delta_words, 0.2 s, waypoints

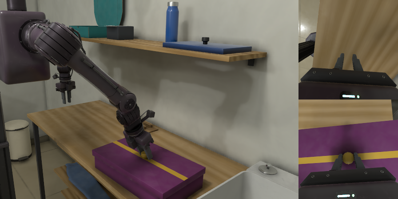R -4 505 959, 31 90 31, 70 1 -72, 35. L -499 487 1591, 0 100 0, 59 0 81, 26. Base. Camera 607, 1 28 96, 100 -2 0

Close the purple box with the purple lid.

R down 5 tipright 1 close 35 L right 0 tipaway 0 B500500500
